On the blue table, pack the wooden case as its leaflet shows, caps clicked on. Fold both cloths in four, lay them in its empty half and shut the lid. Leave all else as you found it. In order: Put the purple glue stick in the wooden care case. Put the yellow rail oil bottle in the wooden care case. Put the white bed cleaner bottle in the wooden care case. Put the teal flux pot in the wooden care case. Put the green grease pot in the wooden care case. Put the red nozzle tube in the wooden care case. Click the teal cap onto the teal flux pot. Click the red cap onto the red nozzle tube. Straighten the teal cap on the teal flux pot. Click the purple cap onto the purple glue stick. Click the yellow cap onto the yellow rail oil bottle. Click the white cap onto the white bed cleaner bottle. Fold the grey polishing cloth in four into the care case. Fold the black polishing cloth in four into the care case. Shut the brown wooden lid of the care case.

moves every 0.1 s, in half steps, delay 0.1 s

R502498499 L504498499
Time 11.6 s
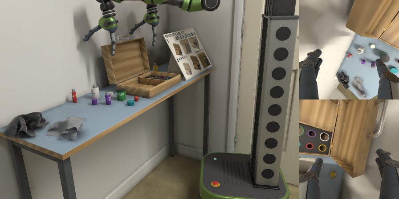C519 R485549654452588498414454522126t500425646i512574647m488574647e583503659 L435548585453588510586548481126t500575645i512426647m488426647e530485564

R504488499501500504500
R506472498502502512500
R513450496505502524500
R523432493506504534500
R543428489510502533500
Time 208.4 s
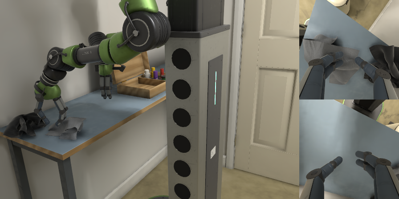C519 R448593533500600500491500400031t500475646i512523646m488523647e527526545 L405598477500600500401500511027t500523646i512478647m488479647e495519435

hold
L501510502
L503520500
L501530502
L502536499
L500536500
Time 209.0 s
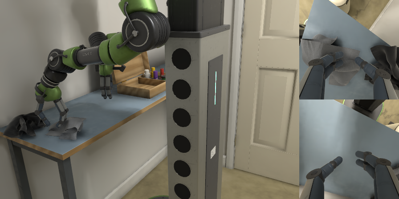C519 R449593533500600500491500400031t500475646i512523646m488523647e527526545 L405601477500600500401500511027t500523646i512478647m488479647e494519435

L502534499
L500526500
L502520499
L502516499
L502512499
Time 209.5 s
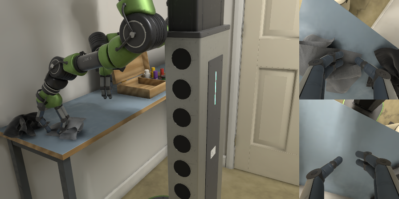C519 R448593533500600500491500400031t500475646i512523646m488523647e527526545 L405607477500600500401500511027t500523646i512478647m488479647e493520436

hold
Lt500501500
hold
Lm500499500
Lt500501500
hold
Lt500497500i500504500m500504500
Lt500496500
Li500504500m500505500
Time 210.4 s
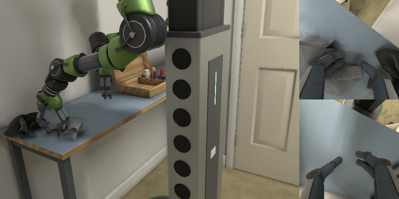C519 R449593533500600500491500400031t500475646i512523646m488523647e527526545 L405608477500600500401500511026t500522645i512479646m488479646e492520436

Lt500496500i500504500m500505500
Lt500496500i500504500m500504500
Li500504500m500504500
Lt500496500i500504500m500504500
Li500504500m500504500
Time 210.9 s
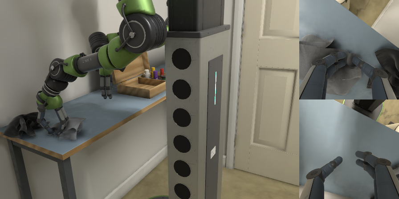C519 R449593533500600500491500400031t500475646i512523646m488523647e527526545 L405608477500600500401500511014t500516645i512485646m488485646e492520436

Lt500496501i500504501m500504501
Li500504501m500504501
Lt500496500i500504500m500505500
Lt500495500i500505500m500506500
Lt500495500i500505500m500506500
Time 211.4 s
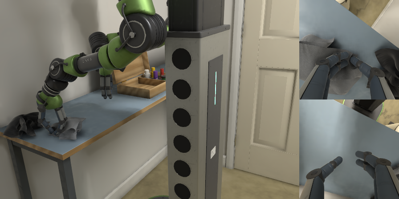C519 R449593533500600500491500400031t500475646i512523646m488523647e527526545 L405608477499600500401499511003t500511645i512491647m488491647e492520436

Lt500495500i500505500m500506500
Lt500500499i500506499m500502499
Lt500500499i500507499
Lt500493497i500504498m500506497
Lt500485494i500509495m500512495
Lt500477489i500514492m500518492
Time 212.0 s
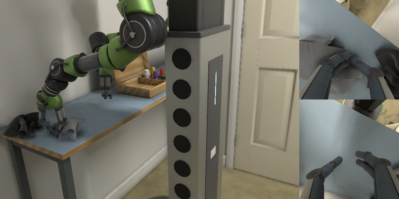C519 R449593533500600500491500400031t500475646i512523646m488523647e527526545 L405608477499600500401499511000t500510646i512495647m488494647e492520436

Lt500476488i500516491m500519491
Lt500478488
L504504499i500514493
hold
hold
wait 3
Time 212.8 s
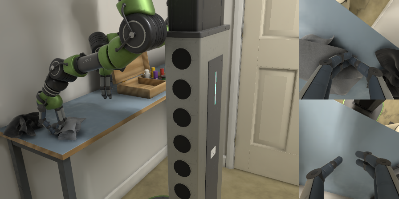C519 R449593533500600500491500400031t500475646i512523646m488523647e527526545 L405608477499600500401499511000t500507645i512498645m488495647e492520436

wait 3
L502498499
L502492496
L501486494
L498478494
L497472492t500480489
L495466491
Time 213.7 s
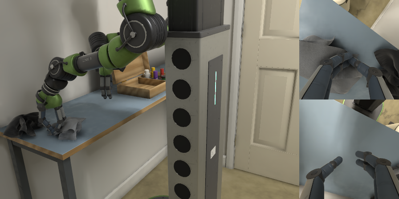C519 R448593533500600500491500400031t500475646i512523646m488523647e527526545 L405606476500600500401500511000t500507645i512499645m488495647e493520436

L494462489
L495462491
L495468494
L498480494
hold
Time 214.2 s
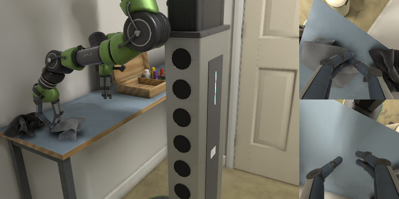C519 R449593533500600500491500400031t500475646i512523646m488523647e527526545 L404600475500600500401500511000t500507645i512499645m488495647e495519436

hold
hold
L501498502
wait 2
R493502491500502500500t500499500i500502500m500502500 L500498497504494495500
R481504479500506500500 L498498494508490491500
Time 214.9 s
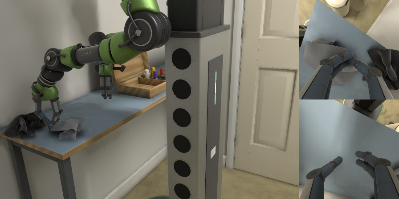C519 R448593533500600500491500400031t500475646i512524646m488523647e527526545 L403599474500600500401500511000t500507645i512499645m488495647e496519437

R466508463500510500500i500501500 L497496492515482483500
R456510450500512500500 L494496492516480482500
R449512444498514501500 L495496494513482485500
R450512442498514501500
R461508457
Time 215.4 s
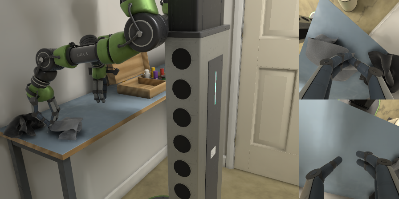C519 R441595526500600500484500401034t500474646i512525646m488525647e519526542 L403598473509599509400509501000t500507645i512499645m488495647e495520441

R479504473500506500500
hold
R500500497
hold
hold
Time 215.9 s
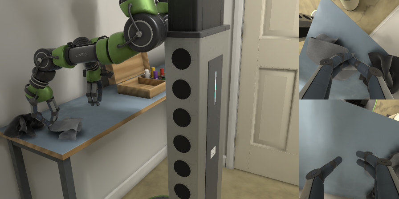C519 R438596521500600500481500402034t500474646i512525646m488525647e512525539 L403598473510599509401510499000t500507645i512499645m488495647e494520442

R495500494500502500500 L497498500501498494500
R488502484500504500500 L493496498502494486500
R476506473500508500500 L489494496502490476500
R469508466500510500500 L486494495500488467500
R464510460500512500500 L485494497499486463500
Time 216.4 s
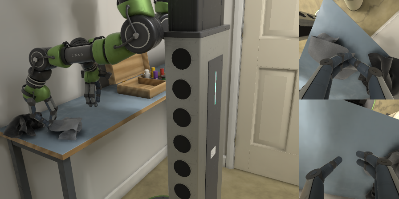C519 R435596519500600500478500402034t500474646i512525646m488525647e509524538 L402598473517598511402517496000t500507645i512499645m488495647e492521444

R461508457500512500500 L482492496499486460500
R461508457498512501500 L482492496499484460500
R461508457498512501500 L482490496499484460500
R461512457498512501500 L485490497499484460500
R462514458500512500500 L485490497499484460500
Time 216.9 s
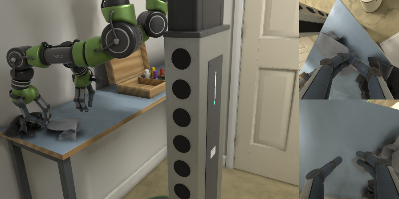C519 R428598511500600500471500404034t500474646i512525646m488525647e499521532 L399597472540591513410542487000t500507645i512499645m488495647e477525449

R465514461500510500500 L485490497501486462500
R469514466500510500500 L485492497501486466500
R475512474 L488494497499490473500
R482510481500506500500 L493494498500492480500
R491506489
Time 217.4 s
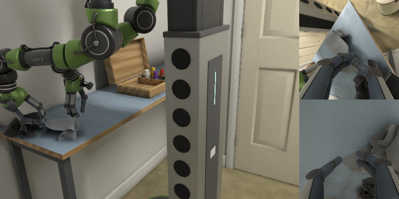C519 R421601504500600500465500406034t500474646i512525646m488525647e488516525 L396595472559579518424561479000t500507645i512499645m488495647e462526452

hold
R502502499
R502500499
hold
hold
hold
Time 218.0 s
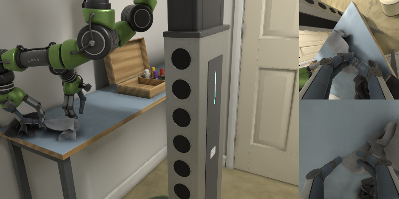C519 R420602503500600500463500407034t500474646i512525646m488525647e485515524 L396595472561577519426564478000t500507645i512499645m488495647e459526453

hold
R495502504498488501500
R489506506498474501500
R484510505500462500500
R482512506500458500500
R481512505501456502500
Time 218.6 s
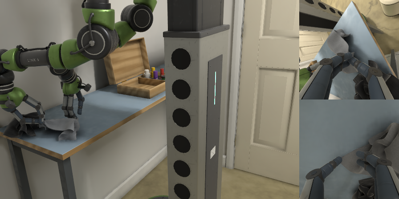C519 R418603503500600499473500404034t500474646i512525646m488525647e485515524 L396595472561577519426564478000t500507645i512499645m488495647e459526453

R482514506501458502500
R488516504500470500500
R494518502500482500500
R498516501
R501514502
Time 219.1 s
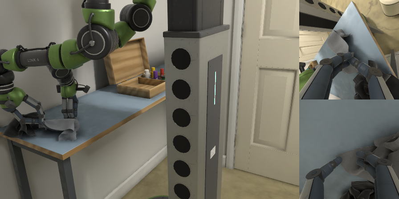C519 R415606504501600500496500400034t500474646i512525646m488525647e484514523 L396595472561577519426564478000t500507645i512499645m488495647e459526453

R503510500
R503506500
R503504500
hold
hold
